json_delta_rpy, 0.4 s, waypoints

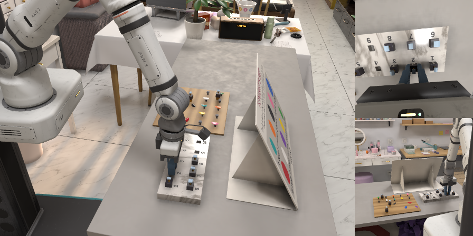R 541 -164 43, 0 0 -100, -8 -100 0, 18. Base. Camera 606 -848 699, -6 82 -57, 100 9 1

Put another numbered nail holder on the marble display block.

{"arm": {"position": {"x": 0.1, "y": 0.0, "z": -0.1}, "grip": 0.28}, "base": {"forward": -0.1, "left": 0.0, "turn_left": 0.0}}
